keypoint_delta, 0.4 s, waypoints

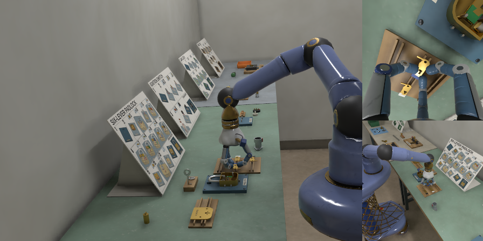R 128 603 1492, 1 100 0, -98 1 18, 17, tips 0 -18 133, 13 9 131, -14 9 131. Base. Camera 617, -3 27 96, 99 10 0

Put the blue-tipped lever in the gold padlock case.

R500485500495500501504500500t500502499i499499500m501499500 B500500500
